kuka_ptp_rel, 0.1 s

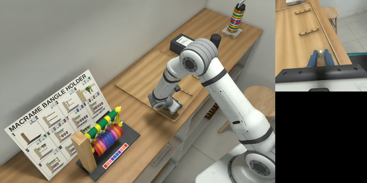R joints -12 49 114 -65 51 -22, 528 -56 23, 3 -71 -70, -100 -4 0, 22. Torso joints 518. Base. Camera 15 547 1015, 54 -36 -76, -56 -83 0

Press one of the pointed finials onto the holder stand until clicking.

PTP_REL {A1 0.00, A2 -0.67, A3 0.17, A4 0.37, A5 0.22, A6 -0.58}
GRIP(0.0)
